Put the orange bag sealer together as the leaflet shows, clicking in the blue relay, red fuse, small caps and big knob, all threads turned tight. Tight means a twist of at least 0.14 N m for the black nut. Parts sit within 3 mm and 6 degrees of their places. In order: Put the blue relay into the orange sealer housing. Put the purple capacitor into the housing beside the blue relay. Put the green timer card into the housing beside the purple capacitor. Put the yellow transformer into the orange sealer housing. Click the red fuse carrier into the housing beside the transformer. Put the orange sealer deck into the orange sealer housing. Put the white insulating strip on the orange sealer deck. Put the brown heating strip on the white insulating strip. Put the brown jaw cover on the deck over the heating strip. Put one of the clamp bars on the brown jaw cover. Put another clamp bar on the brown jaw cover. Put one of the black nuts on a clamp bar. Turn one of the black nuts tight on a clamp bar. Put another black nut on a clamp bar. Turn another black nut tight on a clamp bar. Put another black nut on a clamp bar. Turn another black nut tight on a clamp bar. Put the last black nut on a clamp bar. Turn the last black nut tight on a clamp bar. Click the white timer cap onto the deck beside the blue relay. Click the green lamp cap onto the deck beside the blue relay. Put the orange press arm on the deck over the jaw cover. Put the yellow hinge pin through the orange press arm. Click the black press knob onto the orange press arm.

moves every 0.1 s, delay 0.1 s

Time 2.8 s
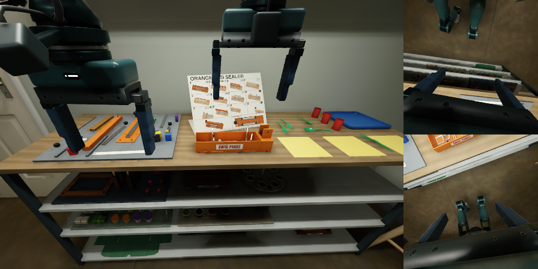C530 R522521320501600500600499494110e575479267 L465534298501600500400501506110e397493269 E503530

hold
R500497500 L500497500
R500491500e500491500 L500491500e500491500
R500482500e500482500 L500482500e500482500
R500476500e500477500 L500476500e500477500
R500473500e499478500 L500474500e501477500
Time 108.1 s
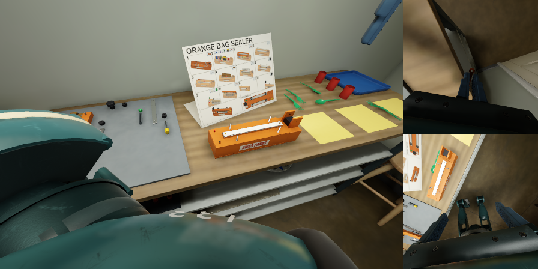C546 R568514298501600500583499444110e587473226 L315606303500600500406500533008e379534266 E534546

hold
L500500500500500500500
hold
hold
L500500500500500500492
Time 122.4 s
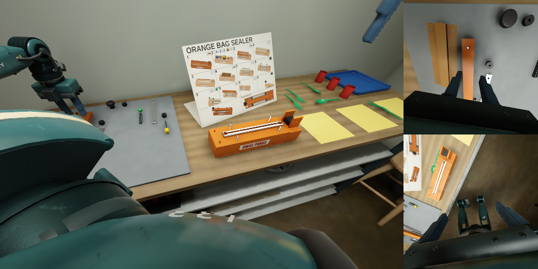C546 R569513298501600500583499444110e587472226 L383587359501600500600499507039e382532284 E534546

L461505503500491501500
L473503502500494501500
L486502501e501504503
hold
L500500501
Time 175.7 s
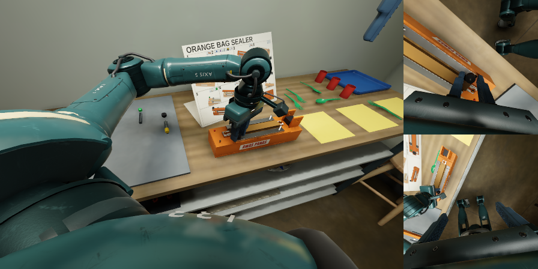C546 R569513298501600500583499444110e586472226 L530586332500600500423500436029e456543341 E534546

L500500500500446500500
L500500500500446500500
L500500500500446500500
L500500500500446500500
L500500500501446500500
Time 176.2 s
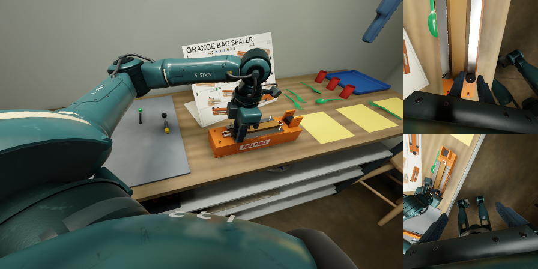C546 R569513298501600500583499444110e586472226 L530586332500600499520499402029e456543341 E534546

L500500500501446500500
L500500500500447500500
L500500500500446500500
L500500500500446500500
L500500500500446500500e501499500
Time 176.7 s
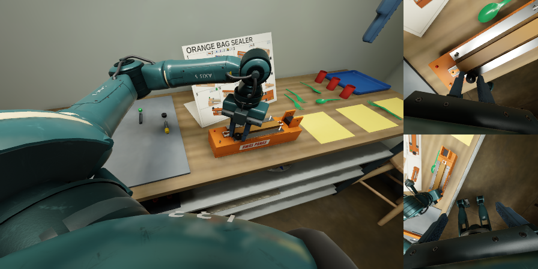C546 R569513298501600500583499444110e586472226 L530586332500600500593500463029e456544341 E534546

L500500500500446500500
L500500500500446500500
L500500500500446500500
L500500500500448500500
L500500500500457500500
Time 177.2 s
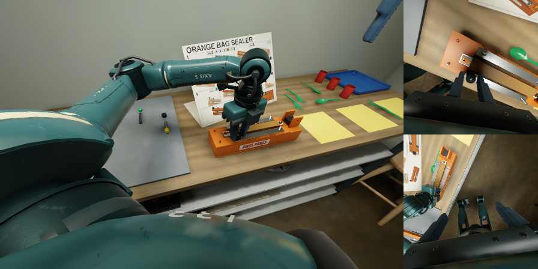C546 R569513298501600500583499444110e586472226 L530586332500600500588500548029e456545341 E534546

L500500500500471500487
L500500500500494500500
L500500500500517500500
L500500500500536500500
L500500500500548500500
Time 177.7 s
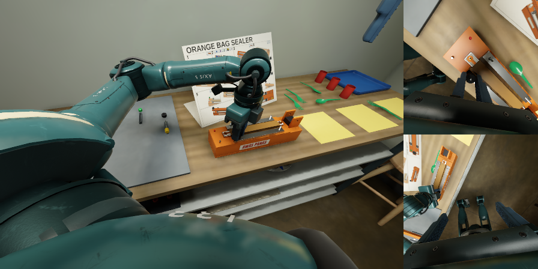C546 R568513298501600500583499444110e586472226 L530586332500600500573500569021e456545341 E534546

L500500500500553500494
L500500499500554500500e501495500
L500500499500554500500
L500500499500554500500
L500500499500554500500
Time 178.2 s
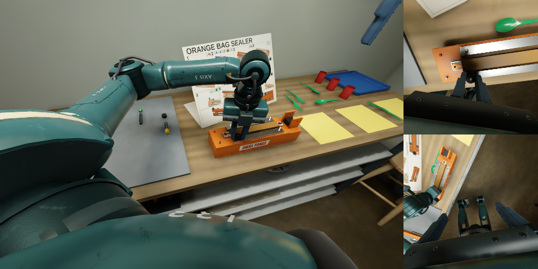C546 R568514298501600500583499444110e587472226 L530587332500600500598500479021e456544341 E534546

L500500499500554500500
L500500500500554500500
L500500500500554500500
L500500500500554500500
L500500500500554500500
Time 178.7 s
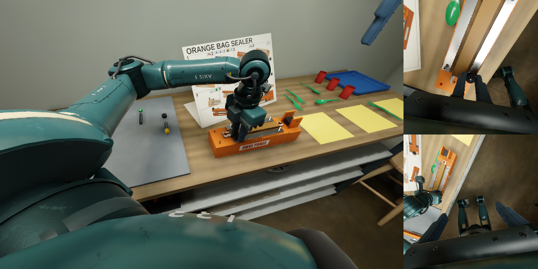C546 R569514298501600500583499444110e587472226 L530587332500600500537500407021e455544341 E534546

L500500500500554500500
L500500500500554500500
L500500500500554500500
L500500500500554500500
L500500500500554500500
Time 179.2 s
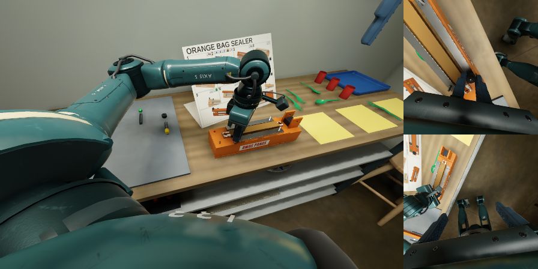C546 R569514298501600500583499444110e587472226 L530587332500600500444500417021e455544341 E534546

L500500500500554500500
L500500500500554500500
L500500500500554500500
L500500500500554500500
L500500500500554500500
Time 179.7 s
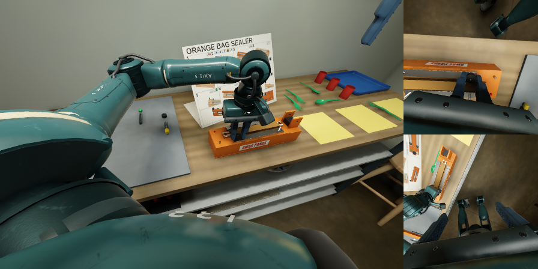C546 R568514298501600500583499444110e587472226 L530587332500600500400500501021e455543341 E534546

L500500500500554500500
L500500500500554500500
L500500500500554500500
L500499500500552500500
L500499500500543500500
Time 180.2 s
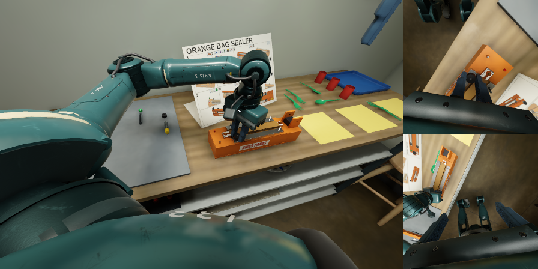C546 R568514298501600500583499444110e587472226 L530587332500600500445500584021e455543341 E534546

L500499500500531500500
L500499500500517500500
hold
L500499500500501500500
hold
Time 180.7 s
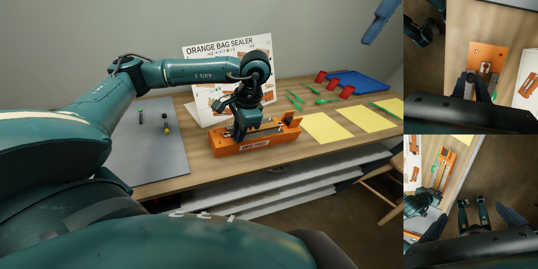C546 R569514298501600500583499444110e587472226 L530587332500600500481500598021e455543341 E534546

L500499500500498500510
L500499500500489500508
L500500499500478500500
L500501499500463500500e501499500
L500501500500452500500
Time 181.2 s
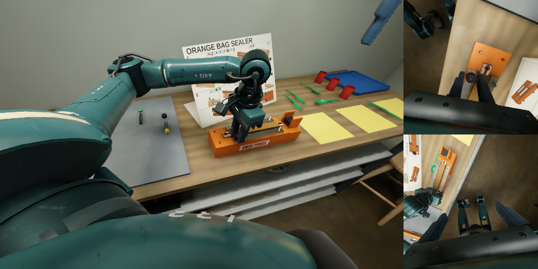C546 R568514298501600500583499444110e587472226 L530587332500600500459500591029e455543341 E534546

L500500500500447500500
L500500500500446500500
L500500500500446500500
L500500500500446500500
L500500500500446500500e500499500
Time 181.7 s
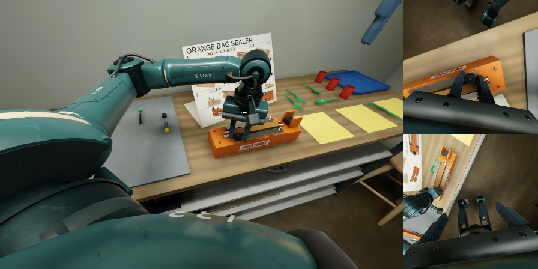C546 R569514298501600500583499444110e587472226 L530587332500600500402500519029e456543341 E534546

L500500500500446500500
L500500500500446500500
L500500500500447500500
L500500500500447500500
L500500500500446500500
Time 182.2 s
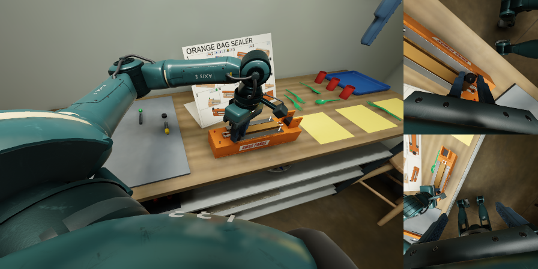C546 R568514298501600500583499444110e587472226 L530587332500600499430500429029e456544341 E534546

L500500500500446500500e500499500
L500500500501446500500
L500500500501446500500
L500500500500446500500
L500500500500446500500
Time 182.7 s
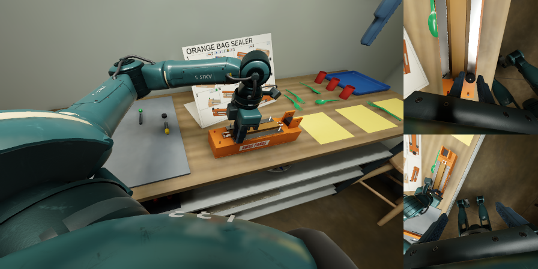C546 R568514298501600500583499444110e587472226 L530587332500600500520500402029e456544341 E534546

L500500500500446500500
L500500500500446500500e498497501
L500500500500446500500
L500499500500446500500
L500499500500446500500
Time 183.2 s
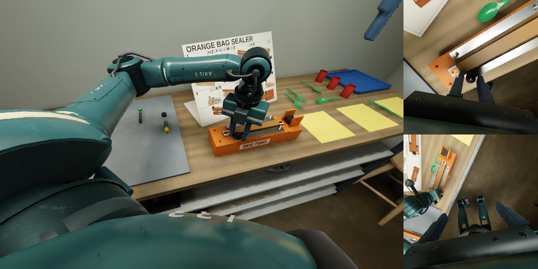C546 R568513298501600500583499444110e586472226 L530586332500600500593500462029e456542341 E534546

L500500500500446500500
L500501500500446500500
L500501500500446500500
L500500500500448500500
L500499500500457500500
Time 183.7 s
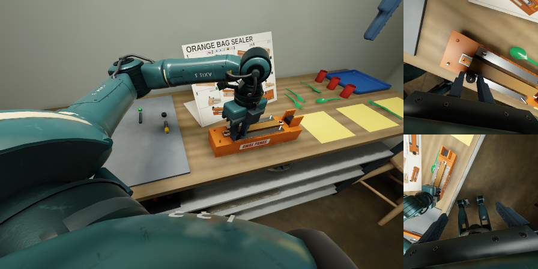C546 R568513298501600500583499444110e586472226 L530586332500600500583500556029e456543341 E534546

L500500500500471500487
L500500500500494500500
L500500500500517500500
L500500499500536500500
L500500500500548500500
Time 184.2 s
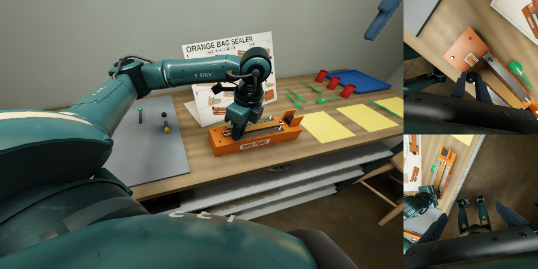C546 R568513298501600500583499444110e586472226 L530586332500600500573500569021e456544341 E534546

L500500500500553500494
L500500500500554500500
L500500499500554500500
L500500499500554500500
L500500499500554500500
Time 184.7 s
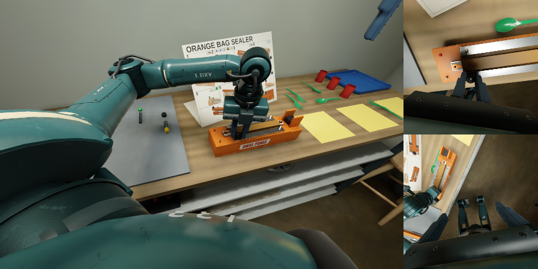C546 R569513298501600500583499444110e586472226 L530586332500600500598500480020e456544341 E534546

L500500499500554500500
L500500500500555500500
L500500500500554500500e501495500
L500500500500554500500
L500500500500554500500
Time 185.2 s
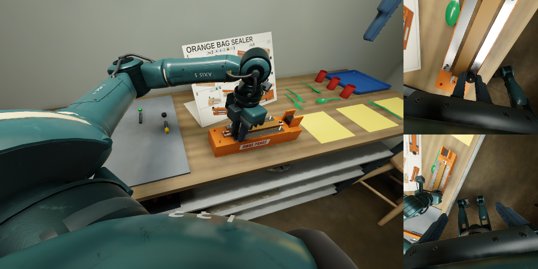C546 R568513298501600500583499444110e586473226 L530586332501600500537500407020e456543341 E534546

L500500500500554500500
L500499500500554500500
L500499500500554500500
L500499500500554500500
L500499500500554500500
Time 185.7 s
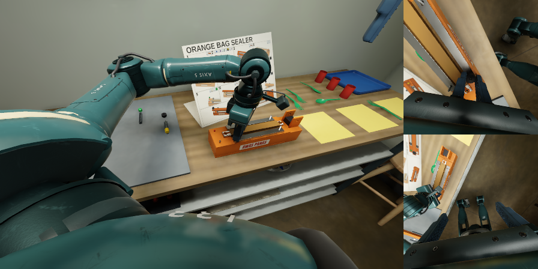C546 R569513298501600500583499444110e586472226 L530586332500600500452500412020e455543341 E534546

L500499500500554500500
L500499500500554500500
L500499500500554500500
L500499500500554500500
L500499500500554500500
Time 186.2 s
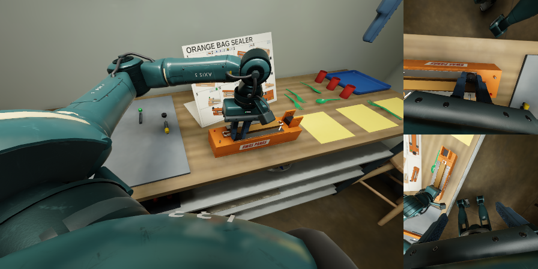C546 R569513298501600500583499444110e586472226 L530586332500600500400500492020e455542341 E534546

L500499500500554500500
L500499500500554500500
L500499500500554500500
L500499500500552500500e500496500
L500499500500543500500
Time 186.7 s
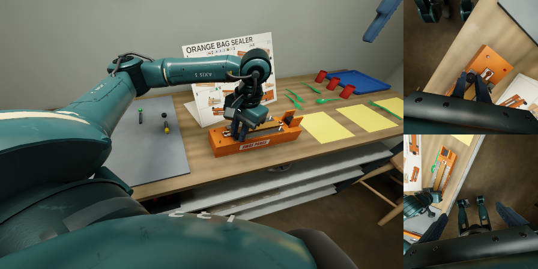C546 R568513298501600500583499444110e586472226 L530587332500600500445500584020e455542341 E534546

L500499500500531500500
L500499500500517500500
hold
L500499500500501500500
hold
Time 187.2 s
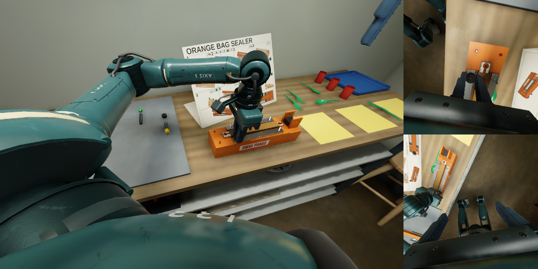C546 R569514298501600500583499444110e587472226 L530587332500600500481500598020e455542341 E534546

L500499500500498500510
L500499500500489500508
L500499500500478500500
L500500499500463500500
L500501499500452500500
L500501500500447500500
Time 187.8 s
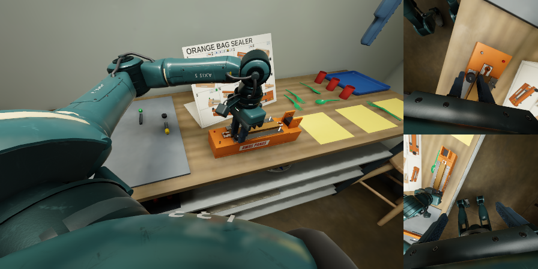C546 R569514298501600500583499444110e587472226 L530587332500600500452500588028e455542342 E534546

L500500500500447500500
L500500500500446500500e500499500
Re499503500 L500500500500446500500
L500500500500446500500e500500500
L500500500500446500500
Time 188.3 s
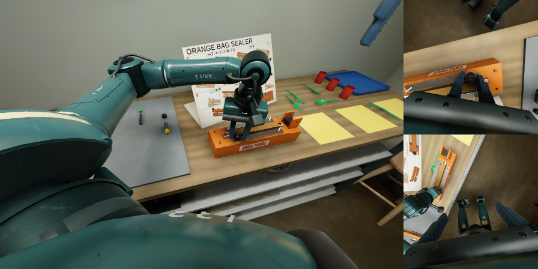C546 R568514298501600500583499444110e587473226 L530587332500600500402500519028e456543341 E534546

L500499500500447500500
L500501500500446500500
L500500500500446500500
L500500500500446500500e500499500
L500500500500446500500
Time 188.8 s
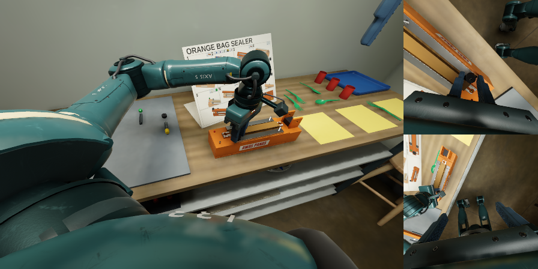C546 R568514298501600500583499444110e587472226 L530587332500600499437500422028e456544341 E534546

L500500500501446500500
L500500500500446500500
L500500500500446500500
L500500500500446500500
L500500500500446500500e501499500
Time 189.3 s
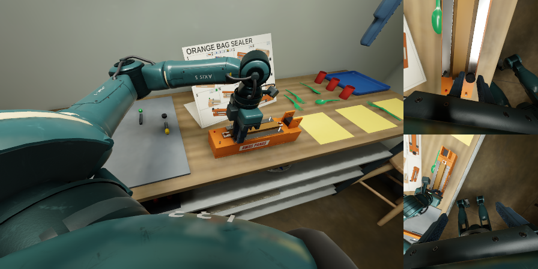C546 R569514298501600500583499444110e587472226 L530587332500600499520499402028e456544341 E534546

L500500500500446500500
L500500500500446500500
L500500500500446500500
L500500500500446500500
L500500500500446500500
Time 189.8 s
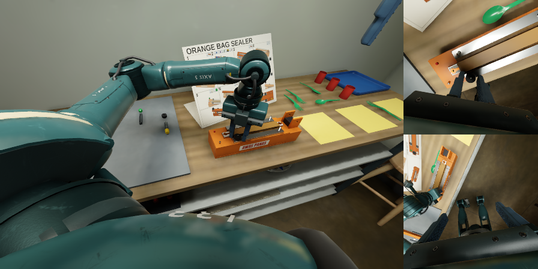C546 R569514298501600500583499444110e587472226 L530587332500600500596499471028e456545341 E534546

L500500500500446500500
L500500500500446500500e502498500
L500500500500448500500
L500500500500457500500
L500500500500470500485
